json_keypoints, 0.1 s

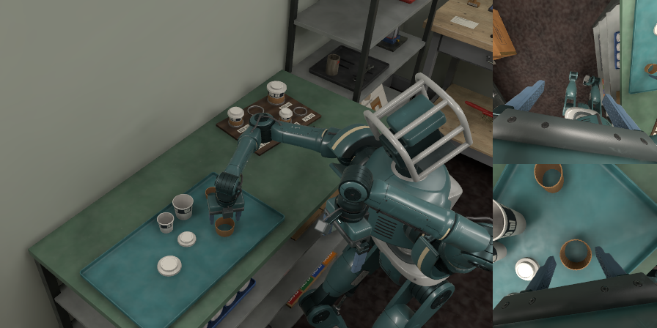R 445 -319 62, -5 -21 -98, -97 25 0, 75. L 377 176 428, 0 0 -100, 0 -100 0, 110. Base. Camera 952 791 1422, -34 -65 -67, -90 44 2
{"right": {"points": [451.8, -294.1, 179.5, 491.3, -331.1, 62.4, 399.5, -307.3, 62.3]}, "left": {"points": [377.3, 176.0, 548.2, 377.4, 110.9, 428.2, 377.4, 240.9, 428.2]}, "base": [0.0, 0.0, 0.000]}

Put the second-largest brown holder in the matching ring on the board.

{"right": {"points": [451.4, -294.2, 161.5, 491.0, -331.2, 44.4, 399.2, -307.3, 44.2]}, "left": {"points": [377.3, 175.9, 548.2, 377.5, 110.8, 428.2, 377.4, 240.8, 428.2]}, "base": [0.1, 0.0, 0.000]}
